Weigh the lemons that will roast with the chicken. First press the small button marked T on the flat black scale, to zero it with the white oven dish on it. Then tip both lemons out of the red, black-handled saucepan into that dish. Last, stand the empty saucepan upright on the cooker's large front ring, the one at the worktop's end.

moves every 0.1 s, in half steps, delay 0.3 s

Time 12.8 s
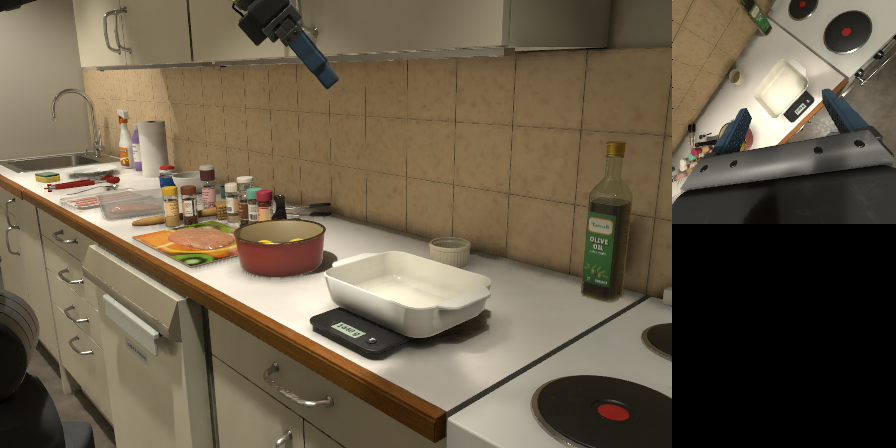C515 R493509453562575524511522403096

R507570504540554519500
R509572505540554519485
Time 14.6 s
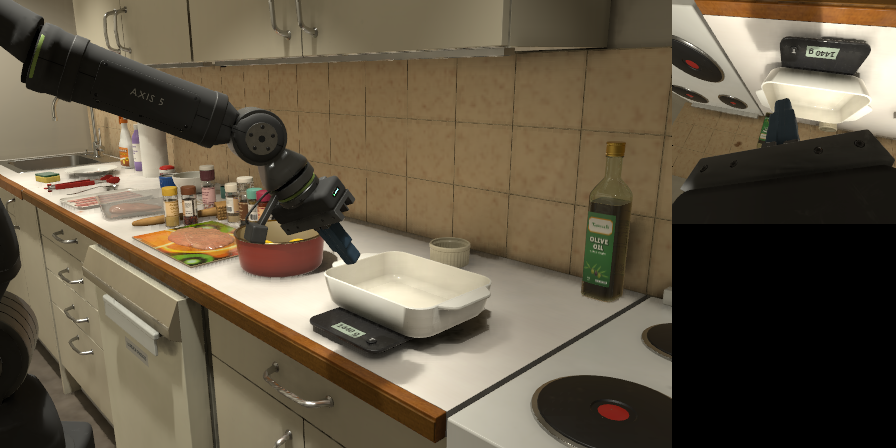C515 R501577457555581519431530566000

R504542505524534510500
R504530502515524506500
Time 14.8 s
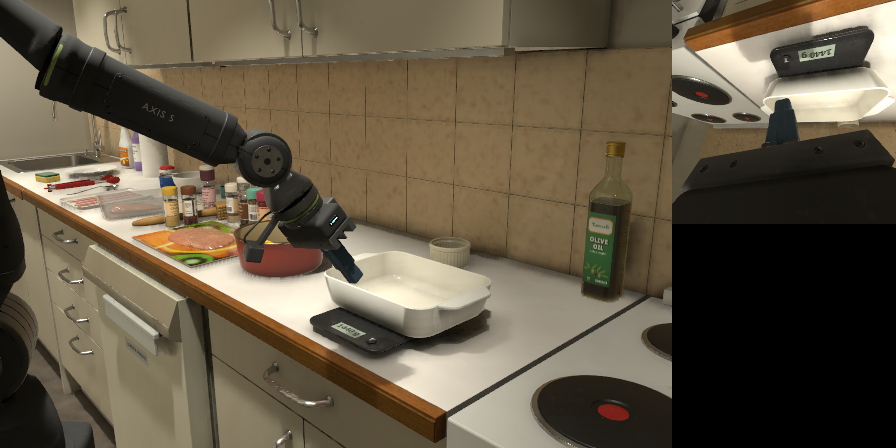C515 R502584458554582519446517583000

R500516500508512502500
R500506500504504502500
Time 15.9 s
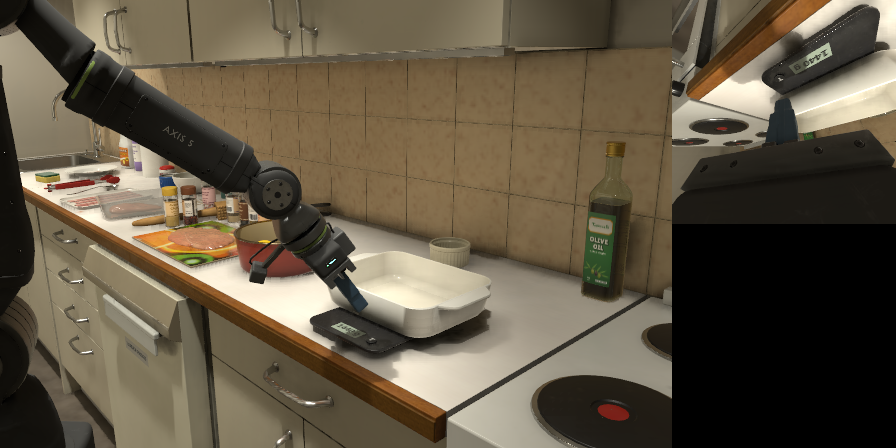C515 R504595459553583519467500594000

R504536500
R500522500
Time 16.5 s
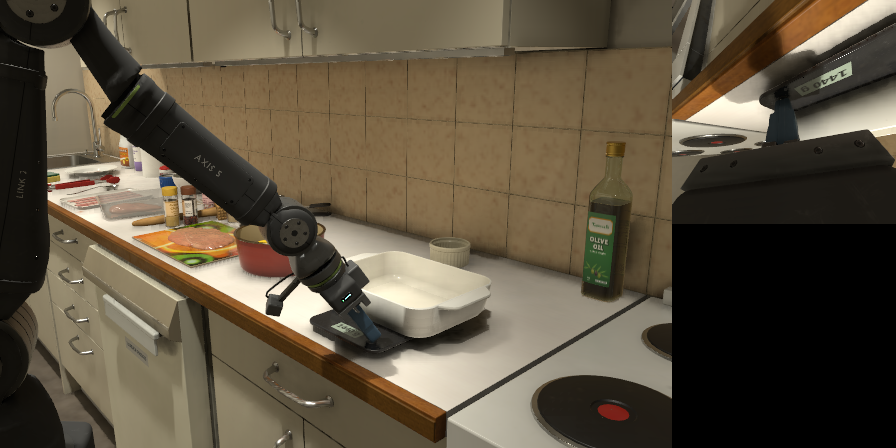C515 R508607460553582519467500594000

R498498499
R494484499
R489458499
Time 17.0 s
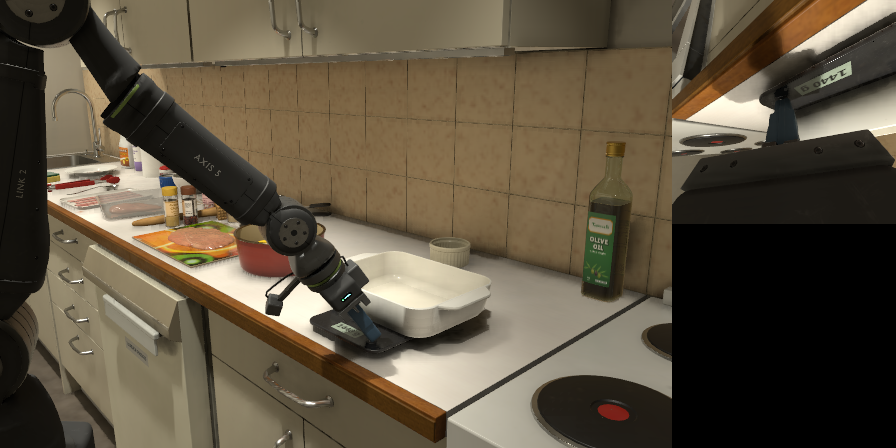C515 R508607460553583519467500594000

R472418526500496500508
R469424545500494500500
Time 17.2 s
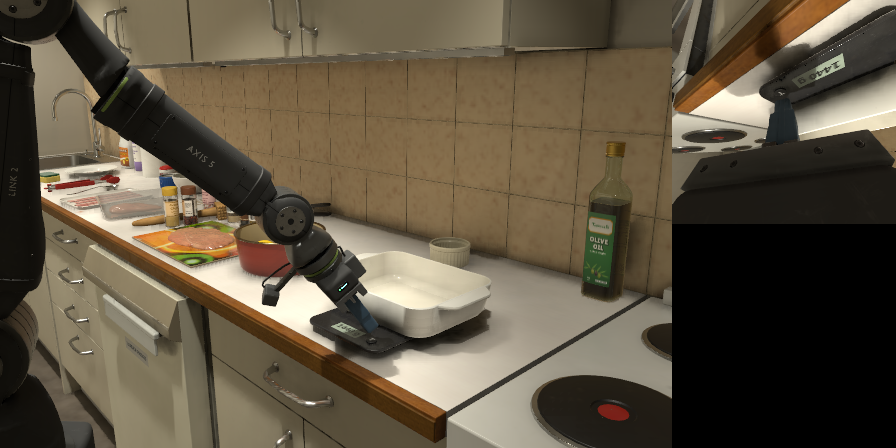C515 R507601460553583519467500594000

R464434563500492500512
R458448575500490500500
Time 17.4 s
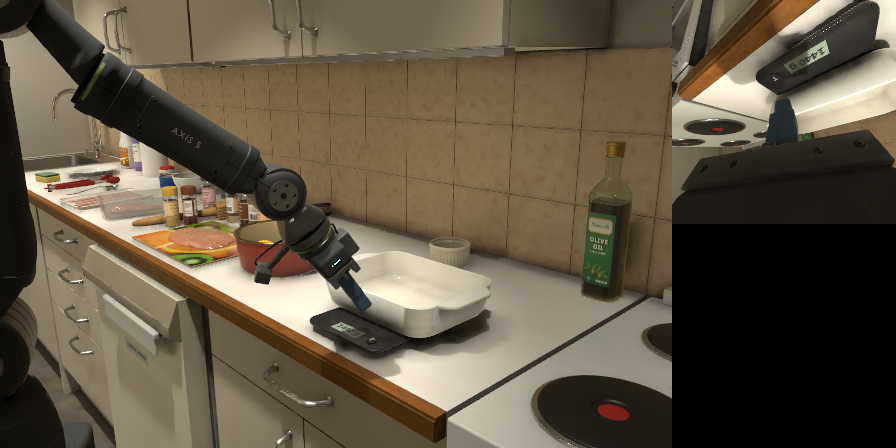C515 R504593462553583519466500594000

R456460583500488500515
R456474587500488500500
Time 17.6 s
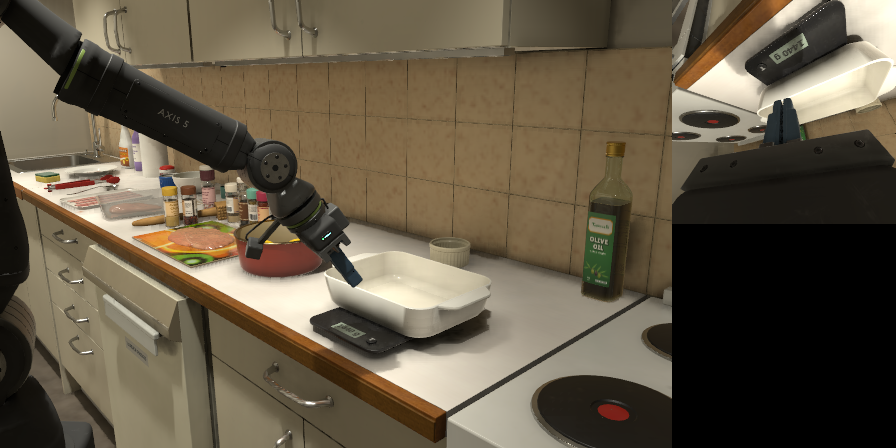C515 R501585467553583521464500593002

R453482593500488500505
R450484594502488501500
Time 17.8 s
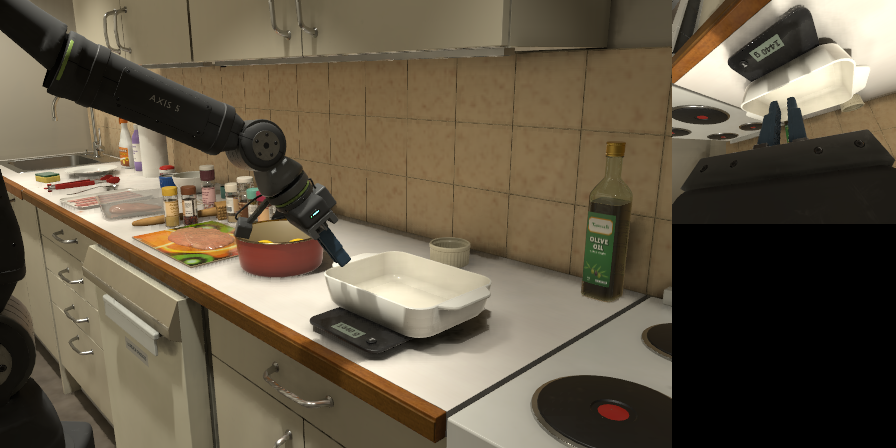C515 R496579475552582522460500592017

R449488595502488501505
R450488594500488500500
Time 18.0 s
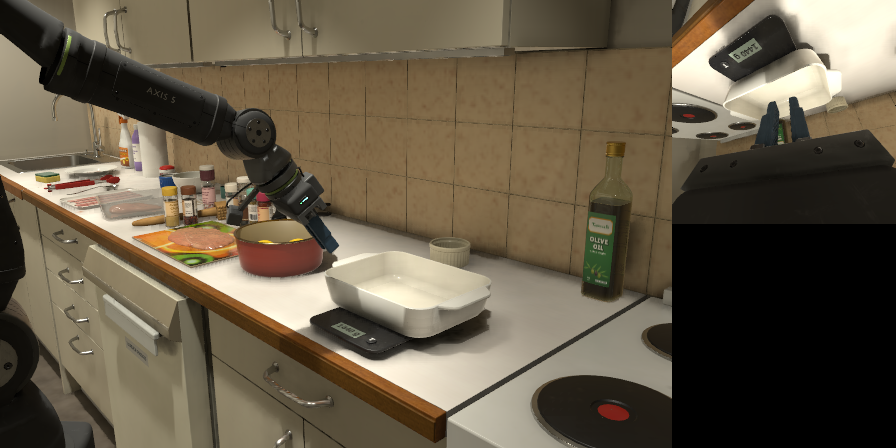C515 R491577485551582524457500590022

R450490594500486500504
R450490594500486500500
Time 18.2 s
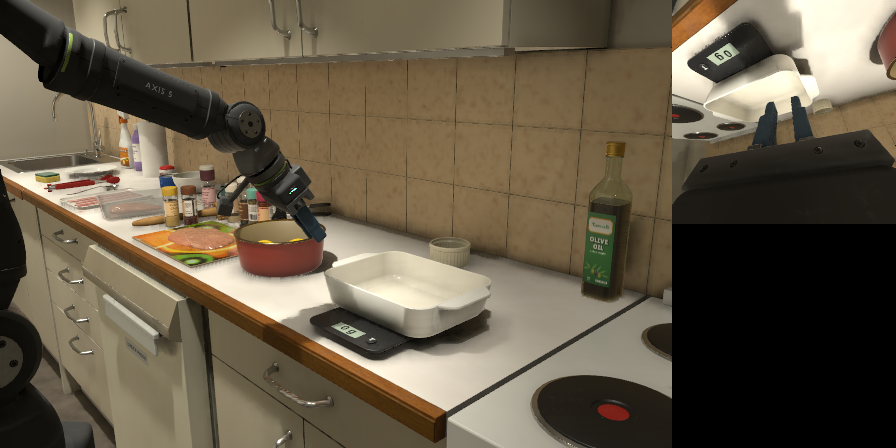C515 R485575495550582527453500588027

R449494595500488500500
R452498594500488500500
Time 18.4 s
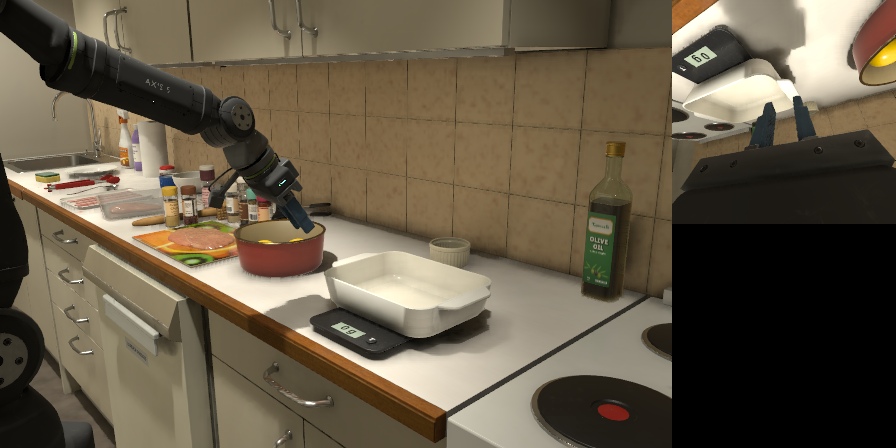C515 R480574505549582528449501586031

R452500594499486497500
R451504592497486496500
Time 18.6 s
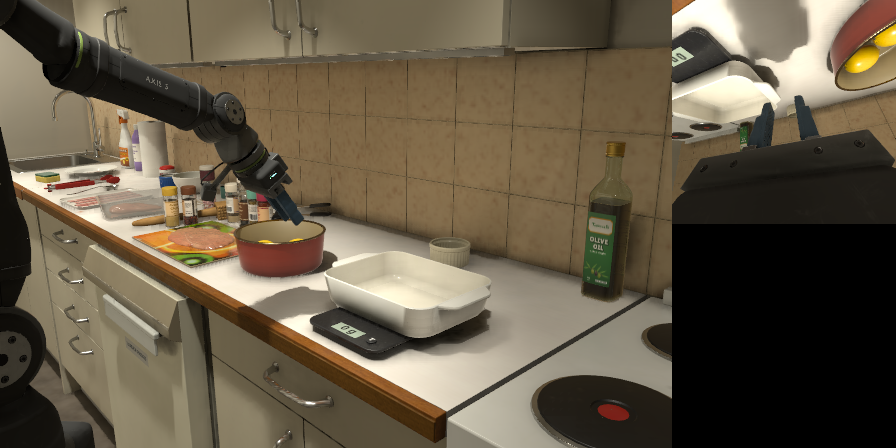C515 R474573516548582531445501583031

R450508594497488496500
R452510594497488496500
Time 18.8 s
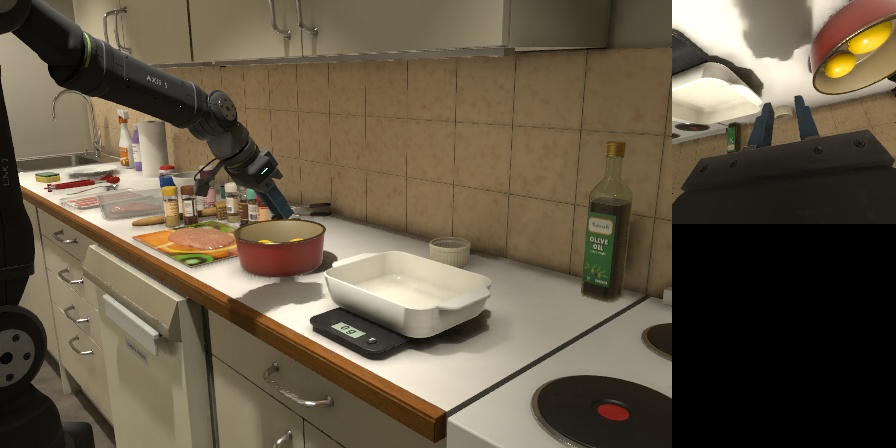C515 R469573526547582532441502581031

R451508592497488496500
R451508592497488496500
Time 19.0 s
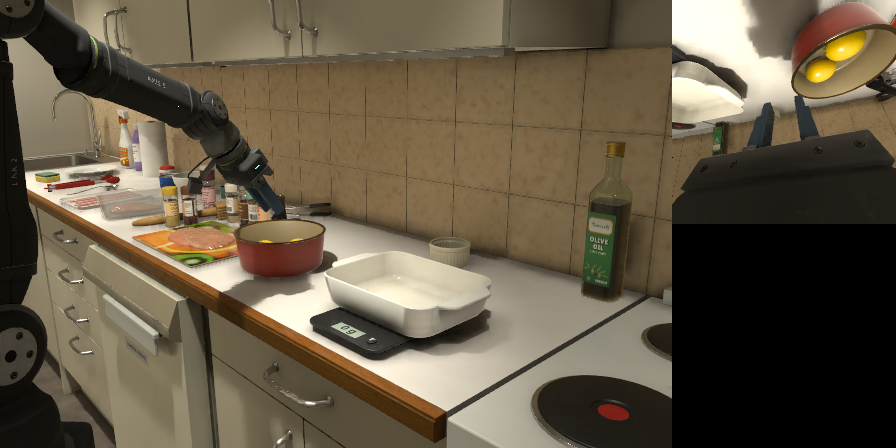C515 R463573536546582533437504578031

R450508594497486496500
R451508592497488496500
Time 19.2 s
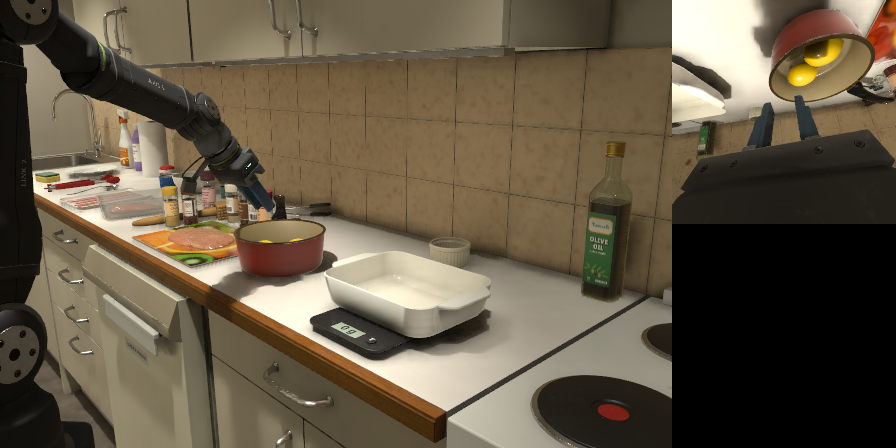C515 R458574546546582534434506575031

R452508590497488496500
R458508584497488496500
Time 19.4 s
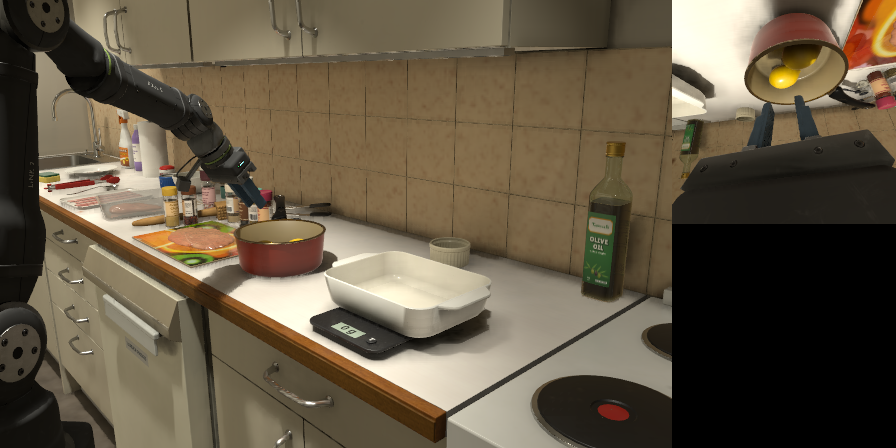C515 R452575556546582535431508572031

R465506565498490499500
R475504548498494499500
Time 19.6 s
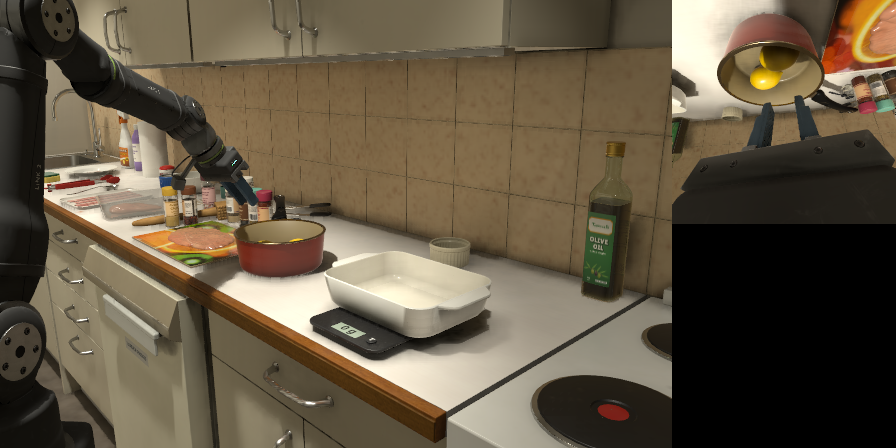C515 R447576566545581536428510569031

R484502530499496497500
R492500514
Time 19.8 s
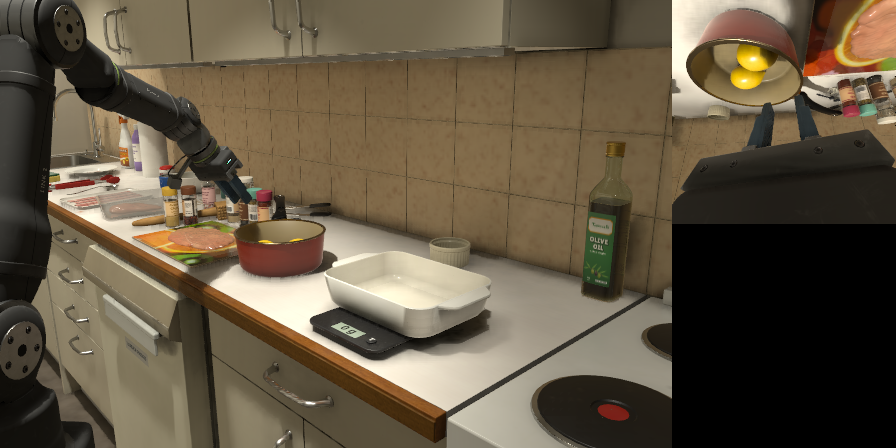C515 R443577575545581537425511565031

hold
hold
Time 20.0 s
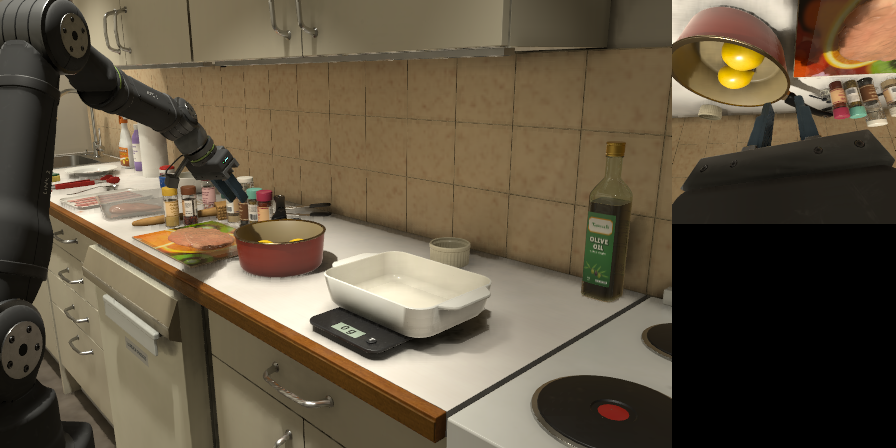C515 R440577578544582537424512564031

hold
R503512504
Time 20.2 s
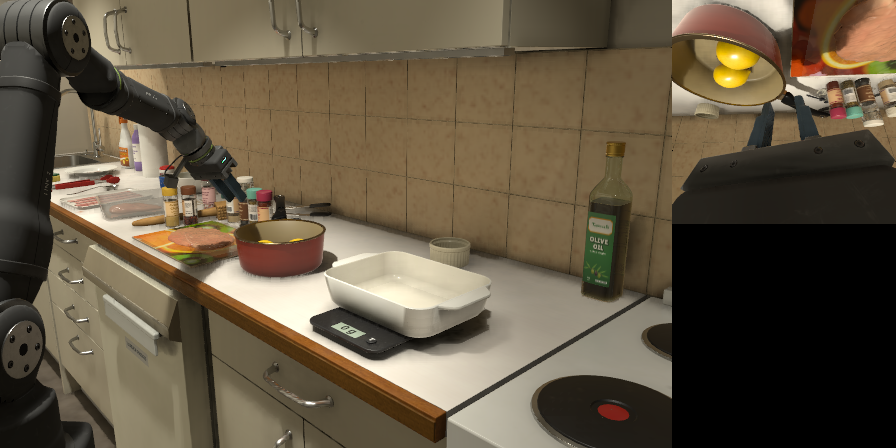C515 R439577580545581538424513563031

R506528510
R510552515
R514568516
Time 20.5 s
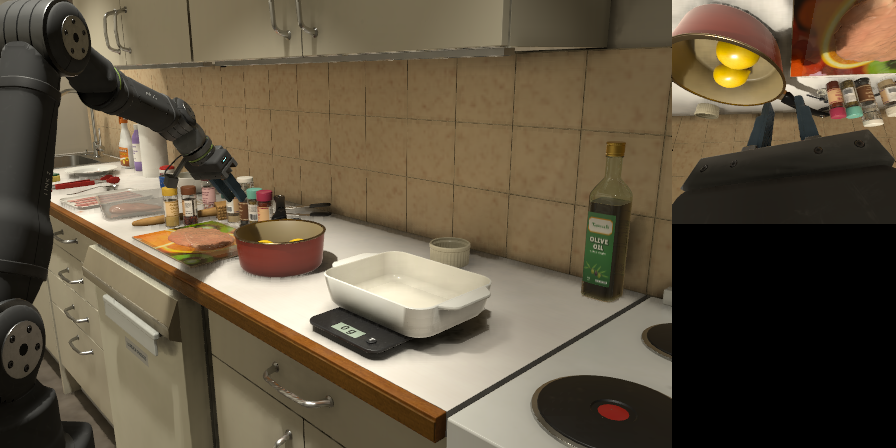C515 R439577580545581538424513563031

R517576518
R519576515
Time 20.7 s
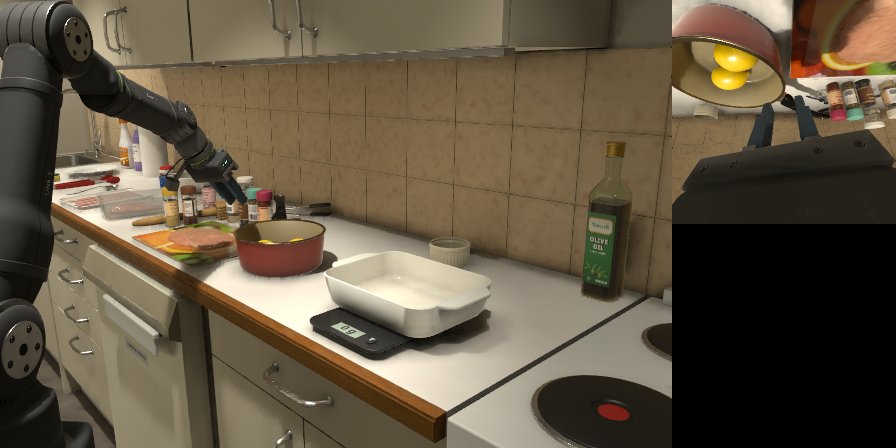C515 R440580581545581538424512563031

R519570510
R517558507
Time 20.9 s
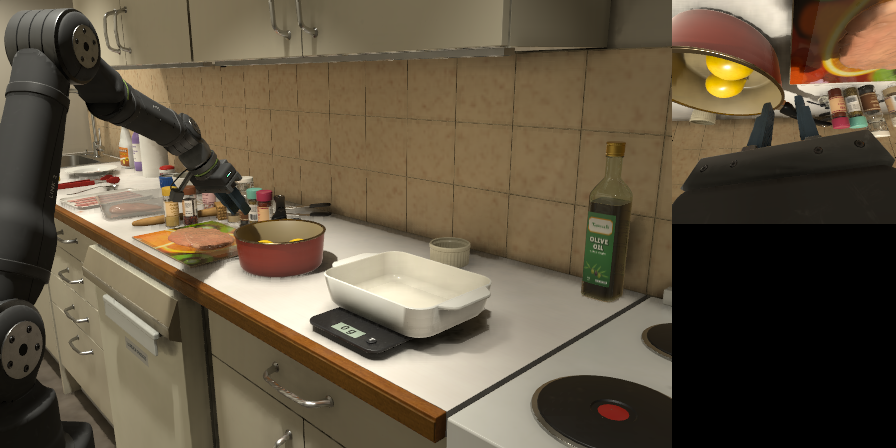C515 R441587583545581538424513563031

R512538504
R508520502
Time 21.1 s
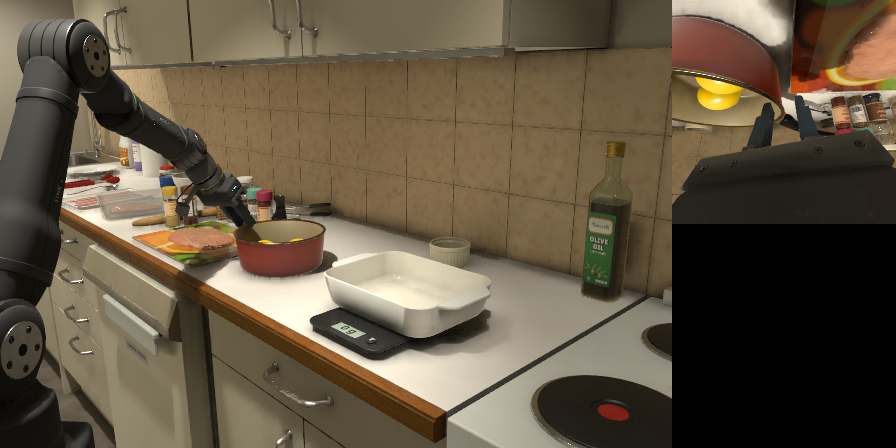C515 R443593584545581538424513563031

hold
hold
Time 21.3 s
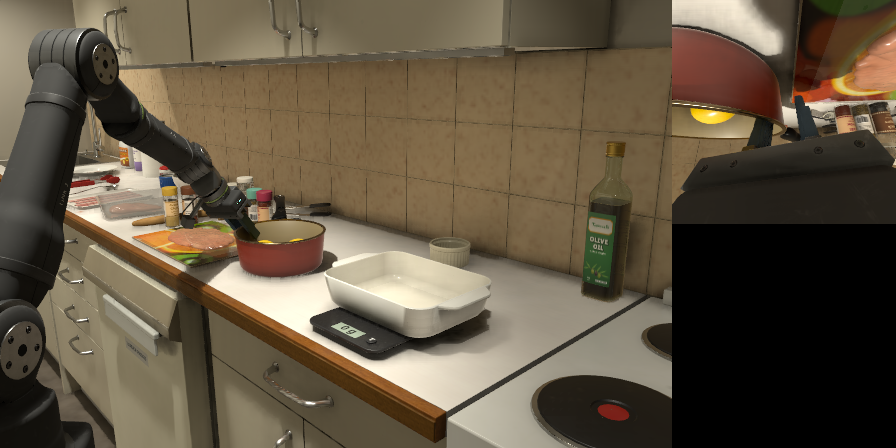C515 R445601585545581538424513563031

R500500500500500500469
hold
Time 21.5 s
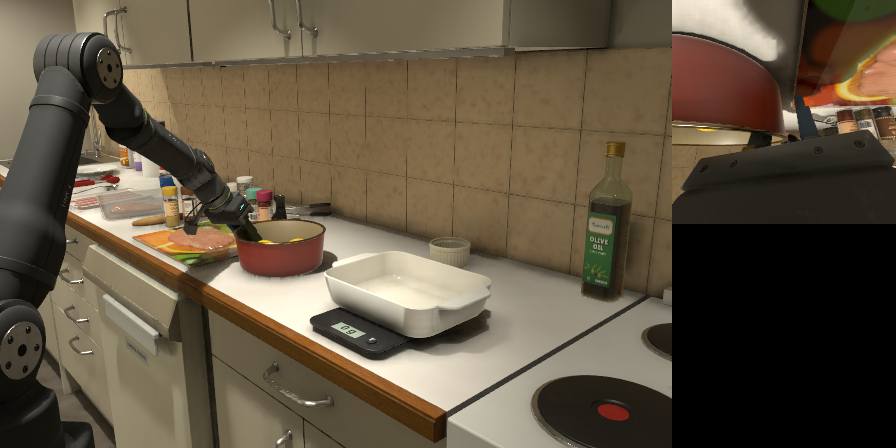C515 R446605586545581538424513563031

hold
hold
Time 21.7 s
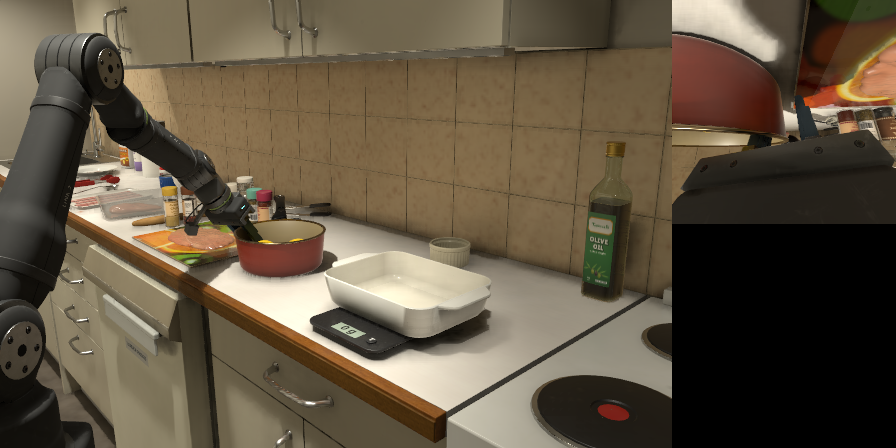C515 R446605586545581538424513563031

hold
hold
R500500500500500500500
